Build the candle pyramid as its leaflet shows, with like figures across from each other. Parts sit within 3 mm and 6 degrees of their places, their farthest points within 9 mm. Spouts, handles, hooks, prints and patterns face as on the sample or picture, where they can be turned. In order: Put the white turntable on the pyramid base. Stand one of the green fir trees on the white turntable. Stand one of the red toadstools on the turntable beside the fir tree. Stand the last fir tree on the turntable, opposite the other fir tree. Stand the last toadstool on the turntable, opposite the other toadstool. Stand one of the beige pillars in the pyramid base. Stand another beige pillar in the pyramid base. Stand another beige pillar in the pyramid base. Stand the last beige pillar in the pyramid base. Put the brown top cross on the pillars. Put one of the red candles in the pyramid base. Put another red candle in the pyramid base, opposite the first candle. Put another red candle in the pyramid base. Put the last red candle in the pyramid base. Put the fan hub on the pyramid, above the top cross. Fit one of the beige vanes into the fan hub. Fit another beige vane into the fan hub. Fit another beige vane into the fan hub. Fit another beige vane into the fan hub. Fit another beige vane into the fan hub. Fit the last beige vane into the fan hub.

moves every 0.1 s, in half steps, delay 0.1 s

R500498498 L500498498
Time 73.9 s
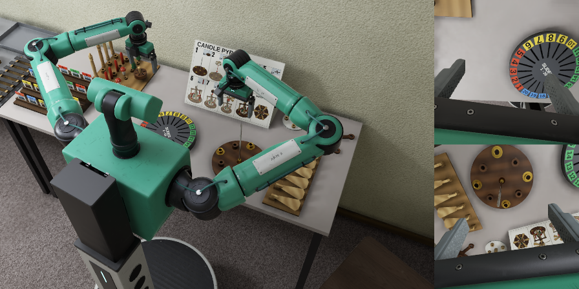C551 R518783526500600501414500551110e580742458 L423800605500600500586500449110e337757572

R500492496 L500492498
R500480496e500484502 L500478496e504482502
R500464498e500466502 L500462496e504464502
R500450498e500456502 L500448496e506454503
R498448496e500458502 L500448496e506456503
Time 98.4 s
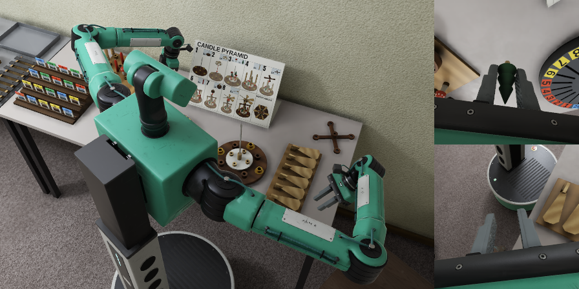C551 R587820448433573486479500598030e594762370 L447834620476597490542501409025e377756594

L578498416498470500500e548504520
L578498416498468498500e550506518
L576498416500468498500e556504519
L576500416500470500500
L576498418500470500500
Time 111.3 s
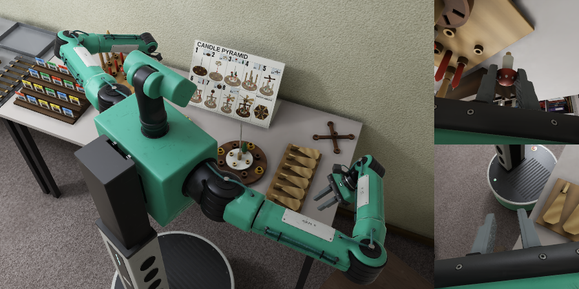C551 R587820448433573486479500598030e594762370 L403843630451587488525500403026e362758586

L593488442e543500527
L595488443e551496530
L595488443
L595488443
L593488442
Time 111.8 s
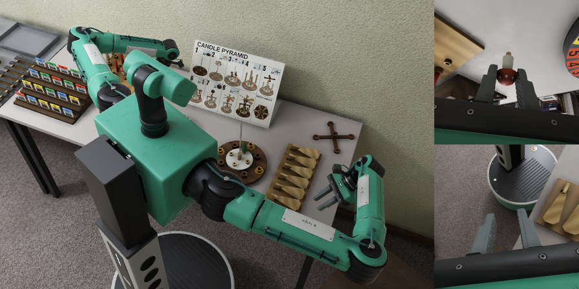C551 R587820448433573486479500598030e594762370 L429840615451587488525500403026e375758593

L593488440
L593488442
L595488443e582506526
L595488443e586506522
L595488443e590508519
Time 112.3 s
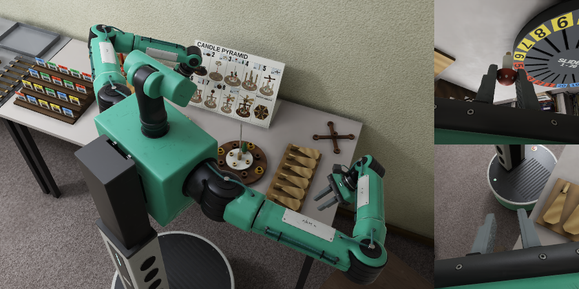C551 R587820448433573486479500598030e594762370 L455837599451587488524500403026e395761600

L593488442e595508515
L593488442e593506511
L593486442e598508505
L593488442e597506501
L593488442
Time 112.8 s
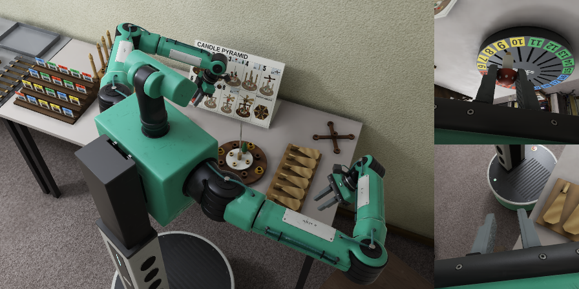C551 R587820448433573486479500598030e594762370 L480834584451586488525500403026e420762602

L593488442
L593488444
L591488444e603502478
L591488442e604478474
L590488438e604476468
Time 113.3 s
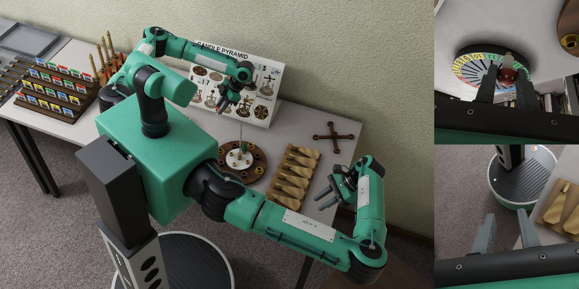C551 R587820448433573486479500598030e594762370 L506831569451586488525500403026e448762597

L586486433e595494463
L582486431e589504458
L573486424e584504455
L562488415e576506454
L541486404e565504457
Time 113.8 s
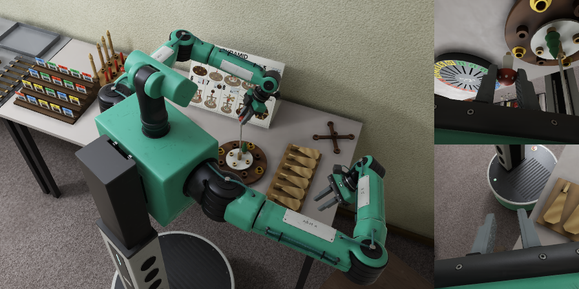C551 R587820448433573486479500598030e594762370 L529828549451586488525500403026e471761586

L518488399e548504465
L497500401e535512472
L486518412e529520475
L485548434
L491570459
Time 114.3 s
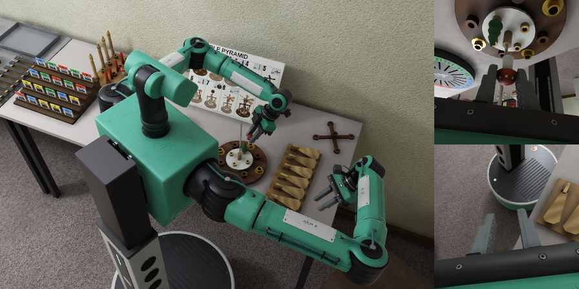C551 R587820448433573486479500598030e594762370 L531829524452587488524501403026e481765579

L494568481
L496550496
L496526500
hold
hold
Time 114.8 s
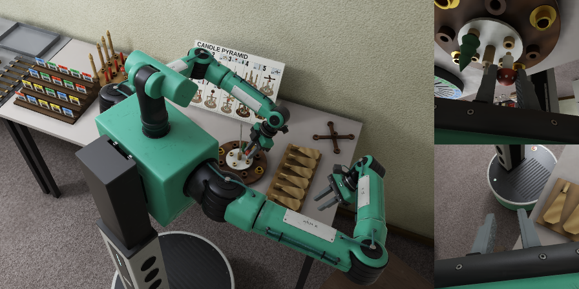C551 R587820448433573486479500598030e594762370 L531843521451587488525500403026e482772576

hold
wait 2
L496498502
L496500504
hold
hold
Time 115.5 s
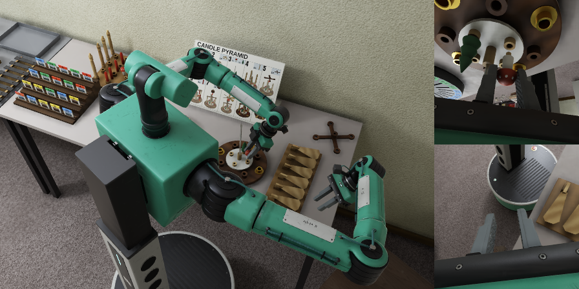C551 R587820448433573486479500598030e594762370 L531843521452587488525500403026e481772577

hold
L498504498502500502500
L498512498504500504500
L498516498
L498516500
L496516502
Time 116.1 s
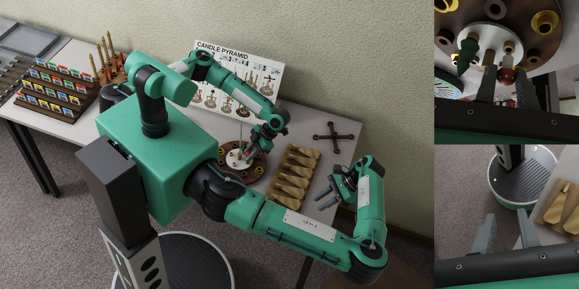C551 R587820448433573486479500598030e594762370 L531846521450586489525502403026e483774575

L496518502
L496520500
L498520500e507506493
L498510500
L498502500
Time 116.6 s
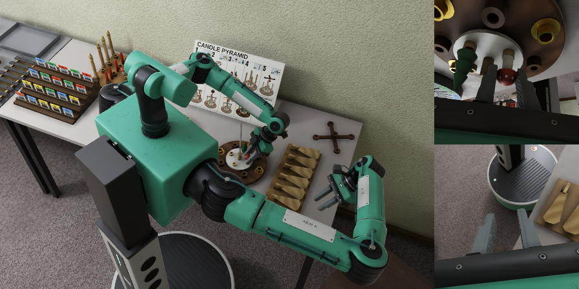C551 R587820448433573486479500598030e594762370 L531849521449585489524502403026e483775574

hold
hold
hold
L498498500500500500500
hold
hold
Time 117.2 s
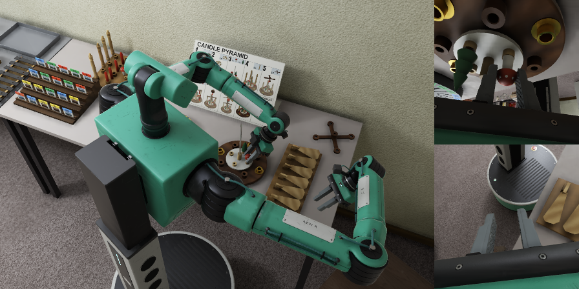C551 R587820448433573486479500598030e594762370 L531849521449585489525502403026e483775574

hold
L496498500500500498510
hold
L498498500500500500500
hold
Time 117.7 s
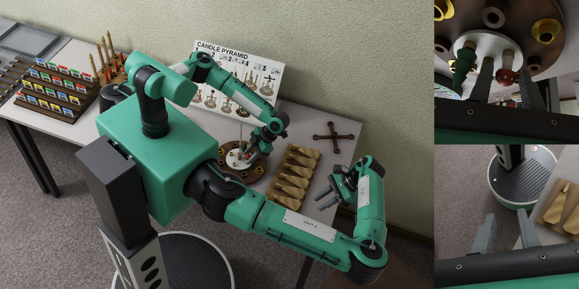C551 R587820448433573486479500598030e594762370 L531849521449586489524502403036e483775574

hold
L498482500
L498462500
L500442500
L502430500
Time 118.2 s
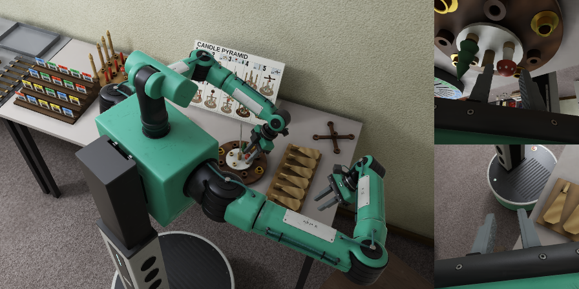C551 R587820448433573486479500598030e594762370 L531844521449585489524502403036e483773575

L518442498500504500500
L540466499500510500506
L550484500500514502500
L546490505500514502500e541488460
L517492528500518500500e520478484
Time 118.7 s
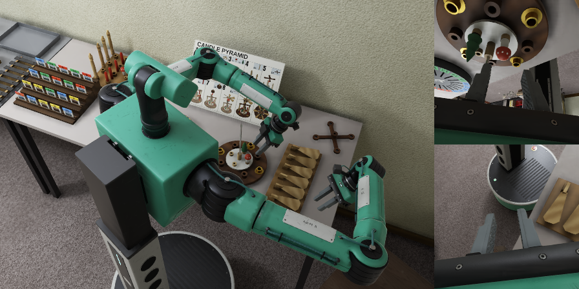C551 R587820448433573486479500598030e594762370 L540833521448585493517502401042e488767571

L486490555500524500500e495460511
L457488578500528502500e472458533
L440488588500530502500e452468549
L429490588500528502500e448464550
Re502504504 L428490586500526502500e444450548
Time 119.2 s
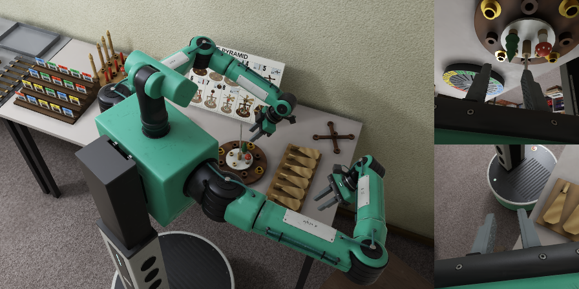C551 R587820448433573486479500598030e594762370 L532831538446584505493502400042e485758576

L426486586500524502500e440452545
L424490584500524502500e434470545
L424490584500522502500e428480544
L424490584502522502500e427478540
L424490586502524502500e425478536
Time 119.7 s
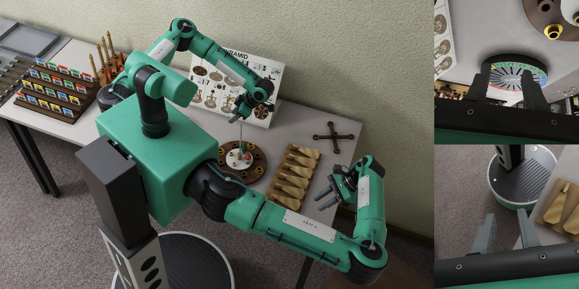C551 R587820448433573486479500598030e594762370 L513828561448583517472501404042e466748589

L424490584502524502500e424480531
L424490584502524502500e416482531
L426490584500524502500e417480525
L424490584500522504500
L424490584502522502500
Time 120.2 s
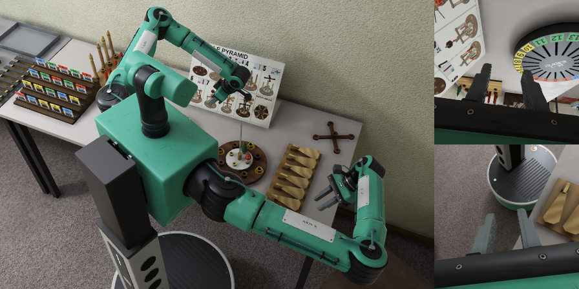C551 R587820448433573486479500598030e594763370 L491826586451582530449501414042e439741599

L426488584502524502500
L426490582502524502500
L449492555502516502500
L479498522
hold
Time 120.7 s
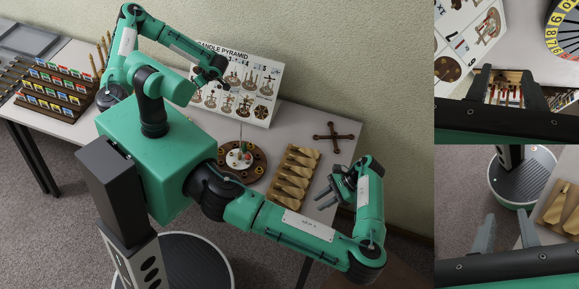C551 R587820448433573486479500598030e594763370 L477824603456581538436501423042e420739601

hold
hold
L496498498
hold
L496498498
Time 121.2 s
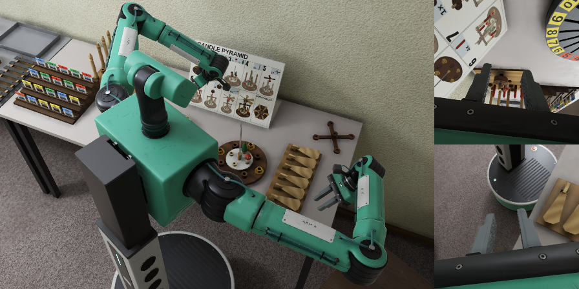C551 R587820448433573486479500598030e594763370 L477824603455581538436501423042e420739601

hold
hold
L468496535500510500500
L437492571500520500500
L422490586502524500500
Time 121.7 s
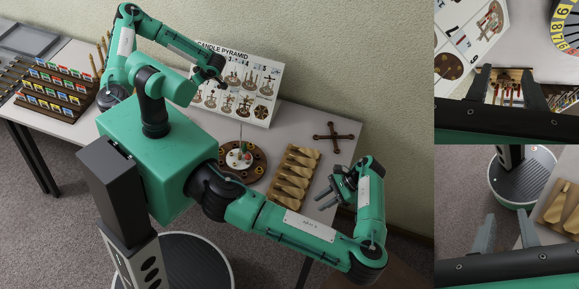C551 R587820448433572486479500598030e594763370 L471823610458581541431500428042e410739601

L424490584502524500500e399514488
L426490582502524500500e399526482
L428492582502524502500e398534478
L428490582502524502500e402534473
L426490584502522500500e415522470
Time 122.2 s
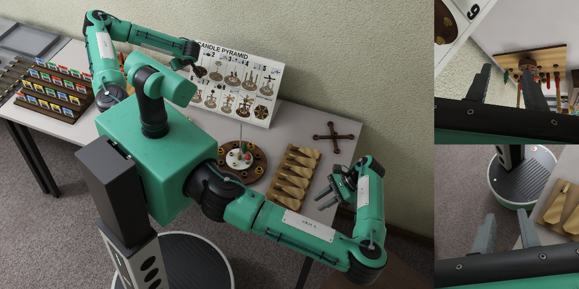C551 R587820448433573486479500598030e594763370 L453821630466580549418500443042e387744598

L426490582504522500500
L426490582504524500500
L428490582502524500500
L428488580502524502500
L428488580504524502500
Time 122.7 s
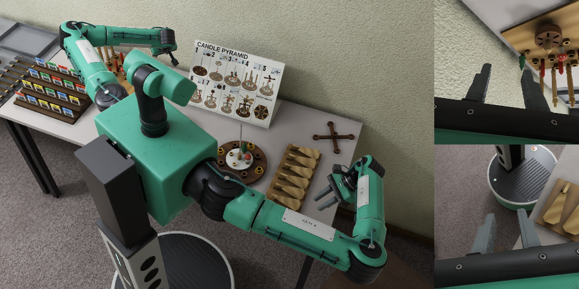C551 R587820448433573486479500598030e594762370 L432819655478579557407500464042e362750586

L428490580504524500500
L428490580502524500500
L428488580502524500500
L428488580504524500500
L431490579504524500500
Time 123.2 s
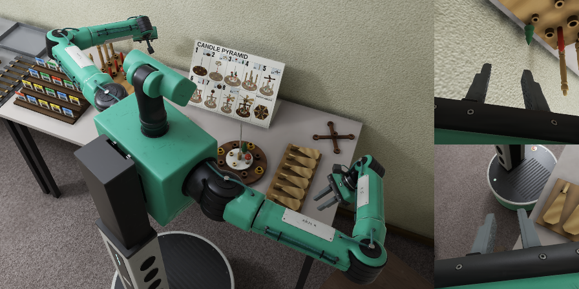C551 R587820448433573486479500598030e594762370 L413817678491578562401500486042e353753579

L437496571502522500500
L445506562502518500500
L461532542502514500500
L479558524502508500500
L493582509
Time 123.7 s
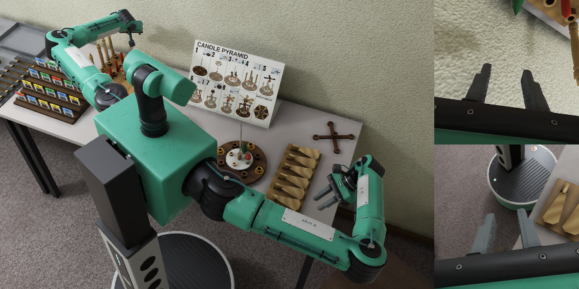C551 R587820448433573486479500598030e594762370 L400821692500577564400500500042e353754580

L498594500
L500578496
L498554496
L500524496
L500506496
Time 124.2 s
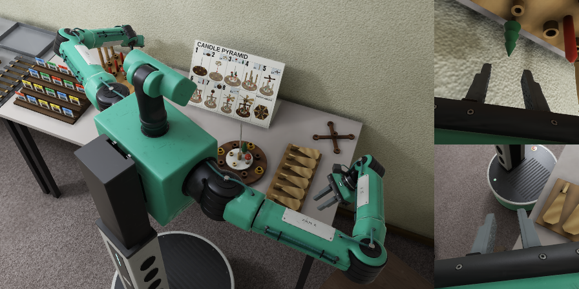C551 R587820448433573486479500598030e594762370 L400842693500577564400500501042e360755585

hold
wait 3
L502496498
hold
L502496498
hold
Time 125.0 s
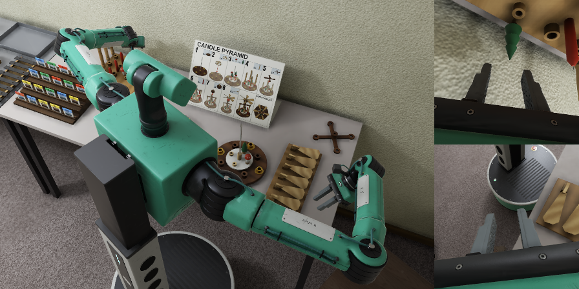C551 R587820448433573486479500598030e594762370 L400842693500577564400500501042e361755585

hold
hold
L498510496
L496524496
L496540496
L498550496
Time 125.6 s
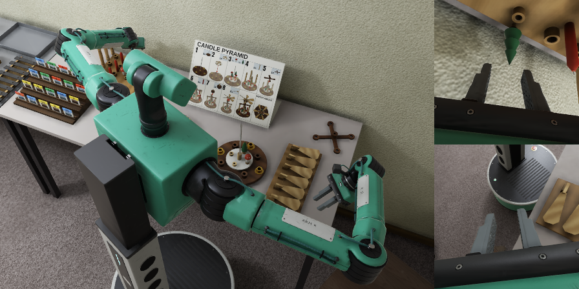C551 R587820448433573486479500598030e594762370 L400844693500577564400500501042e362756586

L498550498
L498544498
L500530498
L500516496
L498506496
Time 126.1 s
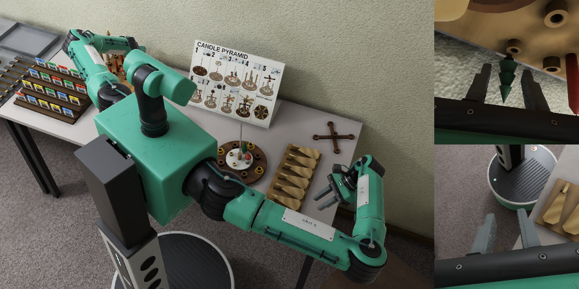C551 R587820448433573486479500598030e594762370 L400857693500577564400500500042e368760589

hold
hold
L502496498500502498460
L500496498500502498460
L498496498500500500464
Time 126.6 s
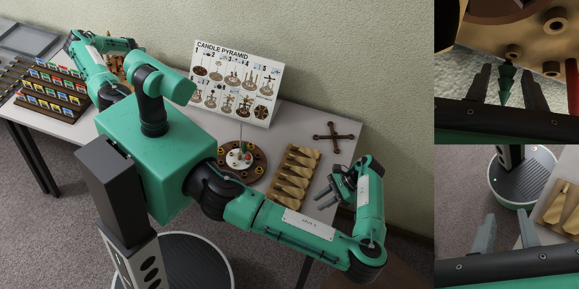C551 R587820448433573486479500598030e594762370 L400858692501577564400501501027e367760589

L500498498
hold
hold
L500492498502500500500
L498486498
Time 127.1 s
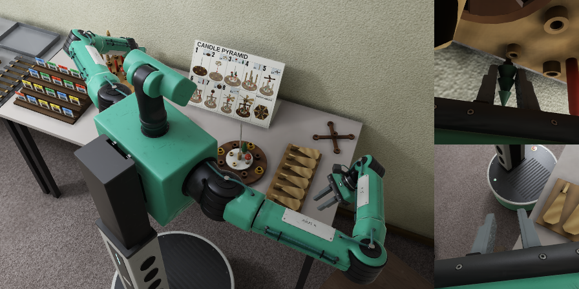C551 R587820448433573486479500598030e594762370 L400858692501577564400500501025e367760589

L498478498
L500470498
L503450492
L508434485
L522440464
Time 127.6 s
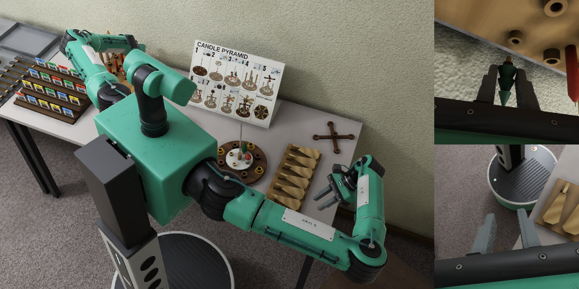C551 R587820448433573486479500598030e594762370 L400849692501577564400500501025e361757586

L537456442500502500500
L551476423500504500500
L559492410500504500500
L563498407500504500500
L563500405
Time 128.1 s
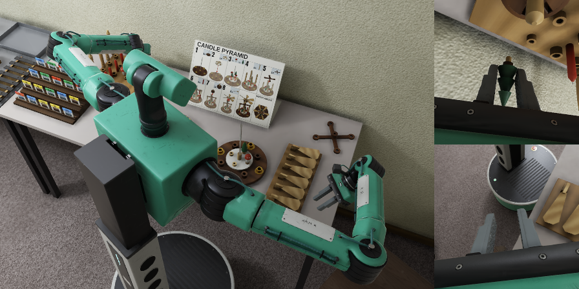C551 R587820448433573486479500598030e594762370 L411841676502576565400500503025e354755580

L561500404498504500500
L563498405
L561498404500504500500
L563500407500504500500
L563500407
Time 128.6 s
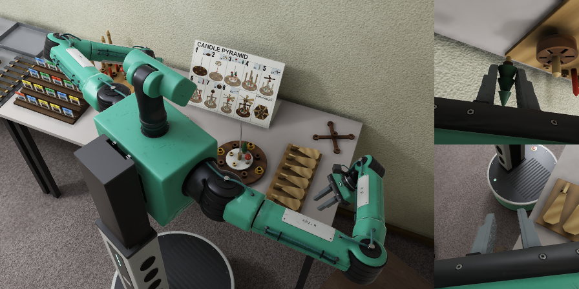C551 R587820448433573486479500598030e594762370 L428841651504576564400500506025e352755578

L563498405498504500500
L561498404
L561500406500504500500
Re502500500 L563498407e552506536
L563498407500504500500e562504541
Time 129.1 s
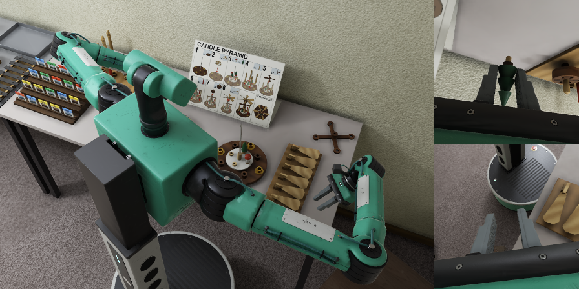C551 R587820448433573486479500598030e594762370 L446841623506576564400500510025e361758586

L563496407500504500500
L561500404
L561500406500502500500
L556498414500504500500
L534498446e562508523
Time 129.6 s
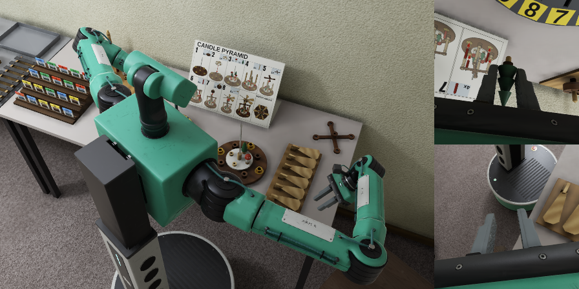C551 R587820448433573486479500598030e594762370 L463841598508576564401500513025e383762596

L510500479
hold
hold
hold
hold
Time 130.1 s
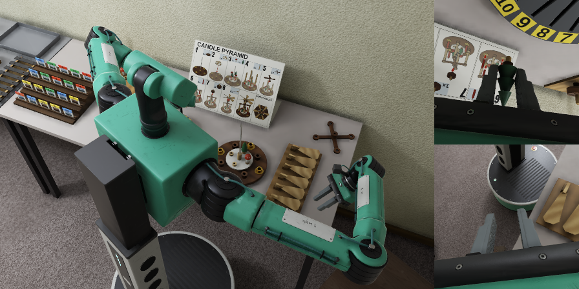C551 R587820448433573486479500598030e594762370 L466841593509576564401500513025e386762597

hold
L498500502
hold
hold
hold
L525498459500502500500
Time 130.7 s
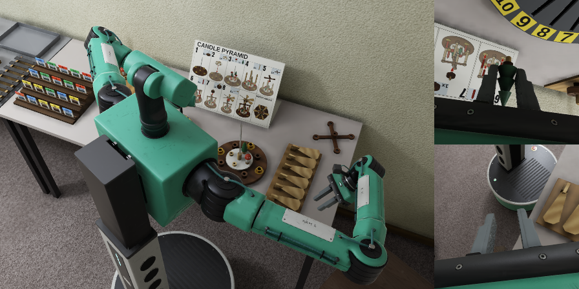C551 R587820448433573486479500598030e594762370 L466841594508576564401500513025e386762597

L552498419500504500500
L566498403500504500500
L563498405e631536513
L561498404498502500500e634536503
L559498404500504500500e634542491
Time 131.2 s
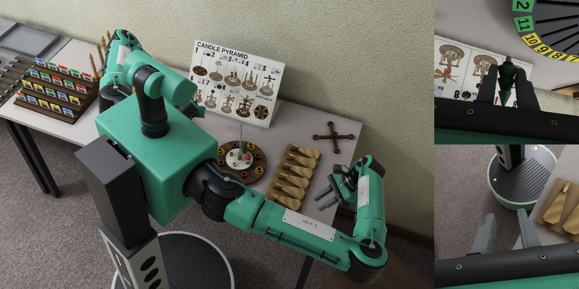C551 R587820448433573486479500598030e594762370 L480841573510576564401500516025e417771601

L561498404500504500500e631544481
L561498406500504500500e638526472
L561500406e651496465
L561498406500504500500e659472452
L561498406498504500500e654458437
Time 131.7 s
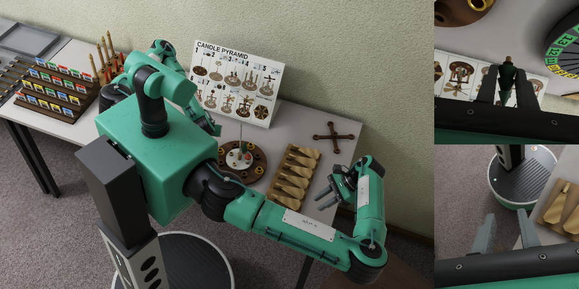C551 R587820448433573486479500598030e594762370 L496841550512576563402500519025e448776595

L561498406498504500500e645450426
L559498406e637444413
L559498406498504500500e624438406
L561496408e611434396
L558498412500504500500e590452402
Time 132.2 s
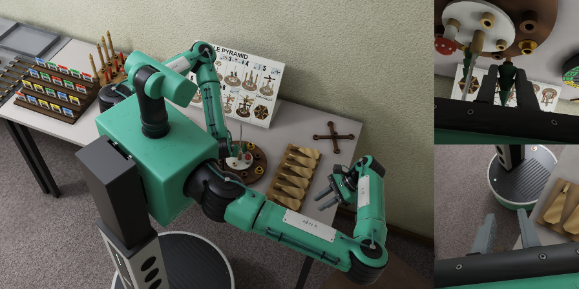C551 R587820448433573486479500598030e594762370 L513841524514577563402500522025e487763573

L546498431500504500500e557482428
L531498455498504500500
L511498493498504498500
L491498525500504498500
L477500546
